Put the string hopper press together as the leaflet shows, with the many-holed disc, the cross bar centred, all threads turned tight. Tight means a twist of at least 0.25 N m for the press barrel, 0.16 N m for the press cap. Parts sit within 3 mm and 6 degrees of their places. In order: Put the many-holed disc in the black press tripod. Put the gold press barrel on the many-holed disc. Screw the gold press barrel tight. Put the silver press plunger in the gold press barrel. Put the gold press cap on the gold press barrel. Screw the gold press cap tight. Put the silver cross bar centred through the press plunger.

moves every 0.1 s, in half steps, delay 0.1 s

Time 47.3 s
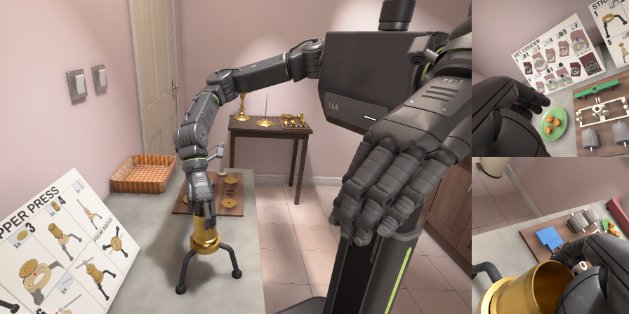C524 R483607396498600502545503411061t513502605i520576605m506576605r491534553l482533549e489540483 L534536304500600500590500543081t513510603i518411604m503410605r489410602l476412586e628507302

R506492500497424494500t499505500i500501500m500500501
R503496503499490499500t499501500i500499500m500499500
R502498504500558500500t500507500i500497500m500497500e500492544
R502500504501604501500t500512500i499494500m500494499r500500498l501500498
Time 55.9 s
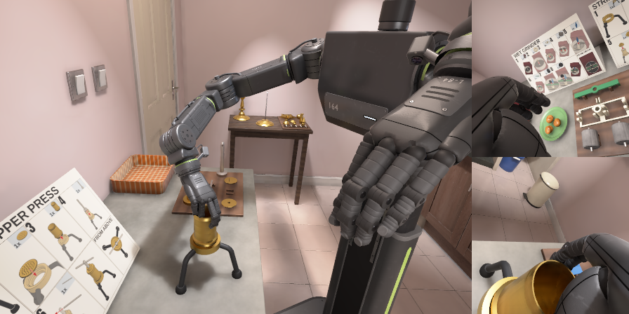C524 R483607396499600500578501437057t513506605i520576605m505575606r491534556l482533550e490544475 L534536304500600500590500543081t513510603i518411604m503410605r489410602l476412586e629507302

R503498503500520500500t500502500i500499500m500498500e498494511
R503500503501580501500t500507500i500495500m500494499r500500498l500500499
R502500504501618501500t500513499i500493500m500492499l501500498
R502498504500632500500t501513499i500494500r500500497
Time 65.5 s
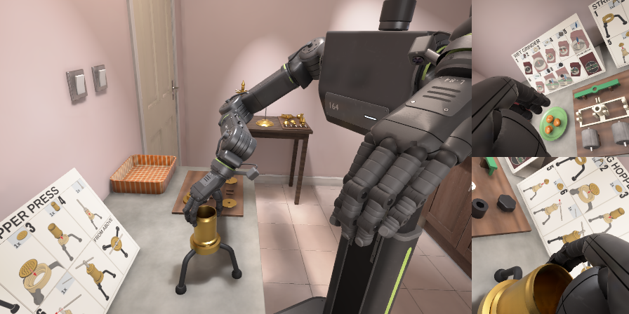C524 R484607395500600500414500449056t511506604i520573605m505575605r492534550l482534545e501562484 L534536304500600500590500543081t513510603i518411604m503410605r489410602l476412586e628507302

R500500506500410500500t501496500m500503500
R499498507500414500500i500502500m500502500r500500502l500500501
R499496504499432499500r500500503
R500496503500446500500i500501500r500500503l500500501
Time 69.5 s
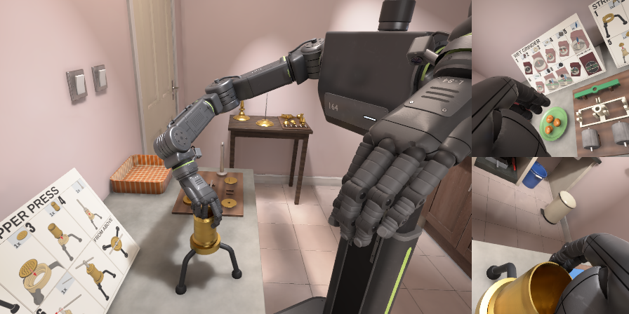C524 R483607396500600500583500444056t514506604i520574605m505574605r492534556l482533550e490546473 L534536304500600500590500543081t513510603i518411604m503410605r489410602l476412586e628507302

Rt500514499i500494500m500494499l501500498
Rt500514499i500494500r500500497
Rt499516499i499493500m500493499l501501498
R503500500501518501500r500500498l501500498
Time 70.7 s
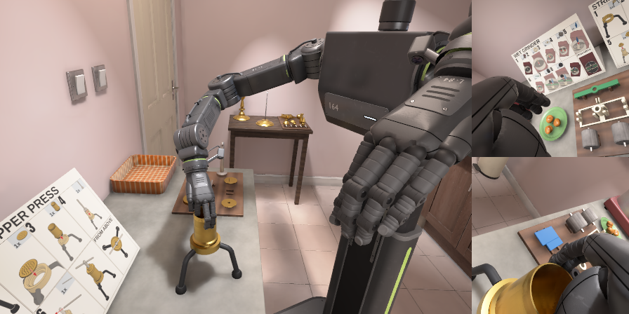C524 R484607396499600502529502404052t513507605i520571606m505572605r492534549l482534544e491544486 L534536304500600500590500543081t513510603i518411604m503410605r489410602l476412586e628507302

R501500501497578500500r500501499l500501499
R501500501499578499500
R501500501500580500500
R500500500500580500500
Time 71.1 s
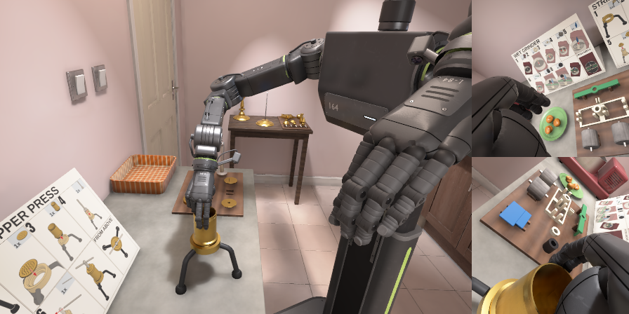C524 R484607396500600501485501401052t512507605i520571606m505572605r492535548l482535543e493545491 L534536304500600500590500543081t513510603i518411604m503410605r489410602l476412586e628507302

R500500500500580503500t503515499r499501499
R500500500500580503500e518542481
R500500500500580503500t503514499i500495500
R501500501499580501500t501506500i500498500m500497500
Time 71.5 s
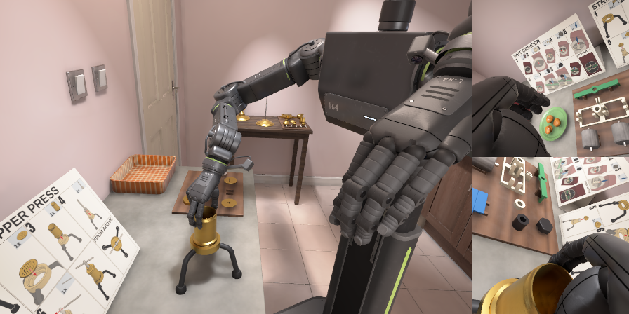C524 R484607396500600501443501418052t512507605i520571606m505572605r491535547l482535543e496552490 L534536304500600500590500543081t513510603i518411604m503410605r489410602l476412586e628507302

R500500503500580500500t500499500i500501500m500501500r501499500
R500500503501562501500
R500500503501538501500t501498500i499502500m500501500
R500500503501506501500t501498500i500502500m500502500
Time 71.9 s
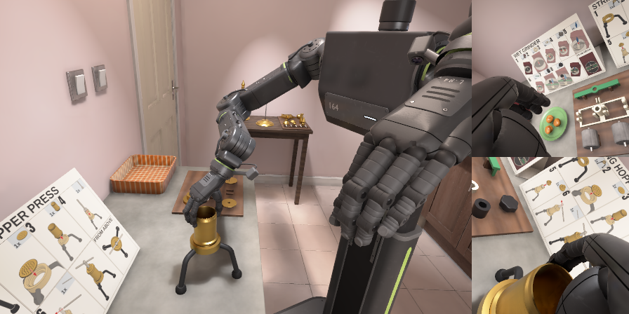C524 R484607395500600500414500449056t511505605i520573606m505574605r492535547l482535543e499560484 L534536304500600500590500543081t513510603i518411604m503410605r489410602l476412586e628507302

R502500504501480501500t501497500i500504500m500504500
R502500504500462500500t500497500i500503500m500503500
R502498504500456500500r500500502l500499501
R500498503500454500500t500499500r500499505l500498505e487470523
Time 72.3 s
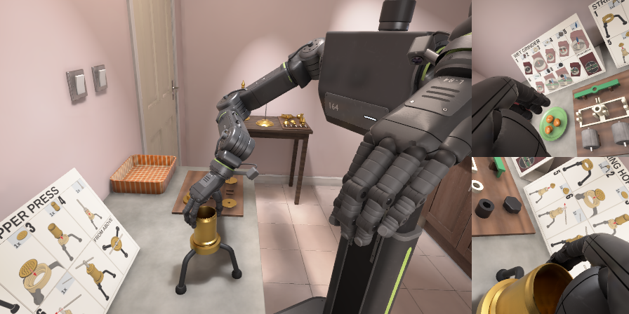C524 R484608395500600501421500439061t512502605i520576606m506577605r492535547l482535543e499559485 L534536304500600500590500543081t513510603i518411604m503410605r489410602l476412586e628507302

R500498503500452500500r499500504l500499504
R502500504501430499500r499500503
R503500506500400497500i500501500r500500502l500500501
R503500506500378497500l500500501
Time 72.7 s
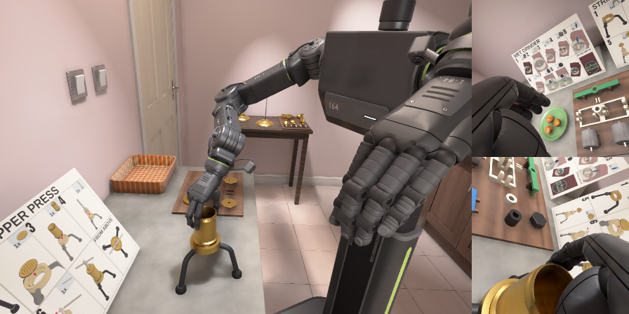C524 R484608396500600502453502412062t512502605i520577606m506577605r492534552l482533547e496551490 L534536304500600500590500543081t513510603i518411604m503410605r489410602l476412586e628507302

R499496504497372497500r500500502l500500501
R494494503497370497500r500500502l500500501
R494494500497368497500l500500501
R497492497497362497500t501504500i500496500m500495500r500500502l501499502
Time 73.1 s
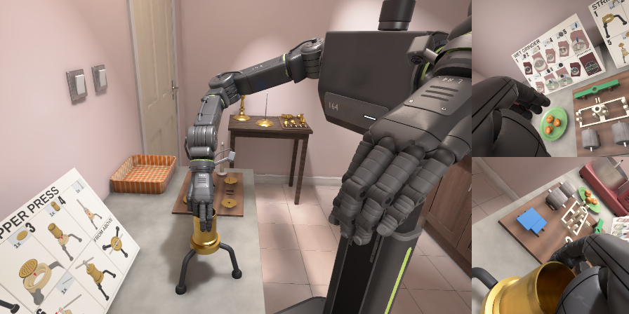C524 R484608396499600503526503403063t512502605i520577606m506577605r492534554l482533548e491542487 L534536304500600500590500543081t513510603i518411604m503410605r489410602l476412586e628507302

R501492499497358494500r500500501
R504492498497380494500t500504500m500495500
R506494500497424494500t500504500i500501500m499500500
Rt500504500m500501500
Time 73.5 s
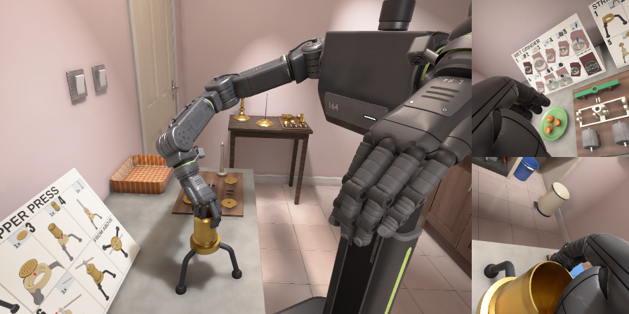C524 R483607396499600501581501442055t513505605i520574606m505573605r492534555l482532550e490544473 L534536304500600500590500543081t513510603i518411604m503410605r489410602l476412586e629507302

Rt500503500i500499500m500498500
Rt500508500i500495500m500495500r500500498l500501499
Rt500514499i500493500m500493499l500500498
R501498501500504500500i500494500m500494499r500500497l501500498
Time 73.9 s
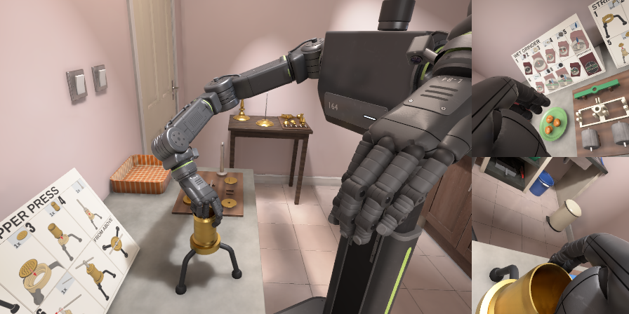C524 R484607396500600500584500446053t513506605i520572606m505572605r492534555l482533549e490544472 L534536305500600500590500543081t513510603i518411604m503410605r489410602l476412586e629507302

R501500501501526501500t500515499i500495500m500493499l501500498
R503500503500550503500i499495500m500493499r500500498l501500498e499494543
R503498503499568501500t501515499r500500498l500500498
R503498503497574500500t504515499r500500498l500500498
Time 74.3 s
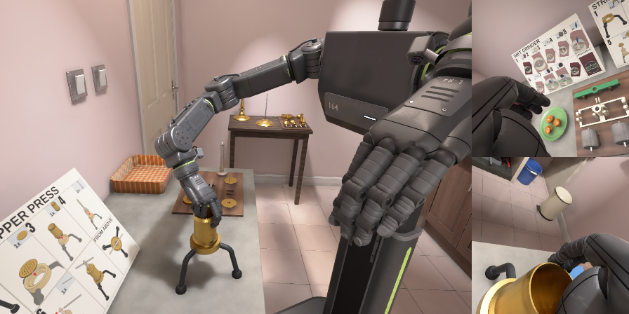C524 R483607396499600501574501432052t509507604i520571606m505571605r492534552l483533547e490544475 L534536304500600500590500543081t513510603i518411604m503410605r489410602l476412586e629507302

R503498503499562499500t507515499r500500498l500500498
R503498503499546499500
R503498503500488500500t512515499m499492499r500500498l500501498
hold
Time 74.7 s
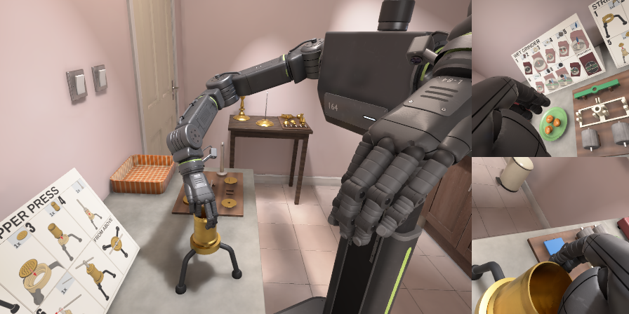C524 R483607396500600501548501412051t507507604i520572606m505571605r492534550l483533545e490543483 L534536304500600500590500543081t513510603i518411604m503410605r489410602l476412586e629507302

hold
Rt509515499i499493499m500494499r499501499l500501499
hold
R506498505500498500500t505510500i499496500m500497500r500501500
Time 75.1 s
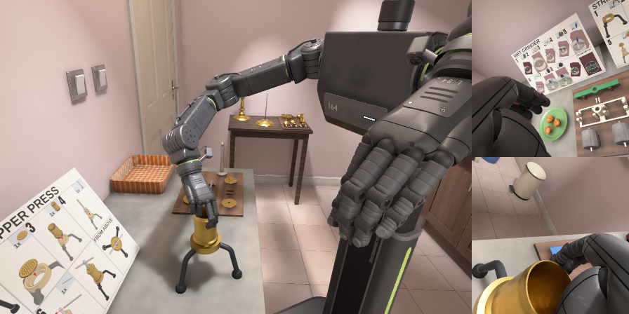C524 R483607396499600501559501419051t512507604i520572605m505570605r491534548l482534543e490544481 L534536304500600500590500543081t513510603i518411604m503410605r489410602l476412586e629508302

R509498505500494500500t501502500i500499500m500499500r501499500
R509498505499488499500t500499500i500501500m500501500l500499501
R507498504499488499500t500499500i500502500m500501500
R504498504500490500500t501499500i500503500m500502500
